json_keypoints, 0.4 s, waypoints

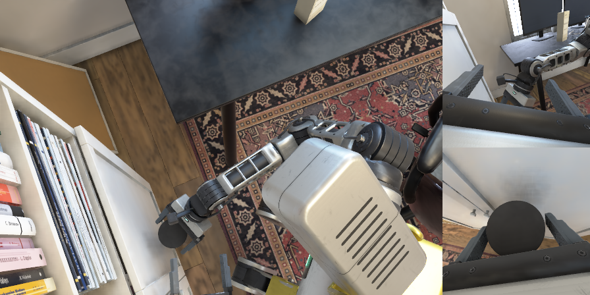R 402 86 679, 32 62 -72, 89 -45 0, 98. L 303 114 892, 47 -88 -7, -82 -40 -41, 110. Camera 281 57 1958, 7 -19 -98, -93 -37 1
{"right": {"points": [364.0, 11.9, 765.5, 349.6, 113.0, 679.3, 454.3, 59.8, 679.5]}, "left": {"points": [246.4, 219.5, 900.6, 249.3, 87.7, 865.4, 355.7, 139.8, 919.0]}}

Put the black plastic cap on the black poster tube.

{"right": {"points": [347.5, -21.5, 825.0, 333.0, 79.6, 738.9, 437.8, 26.4, 738.9]}, "left": {"points": [246.4, 219.5, 900.5, 249.3, 87.6, 865.3, 355.7, 139.8, 918.9]}}
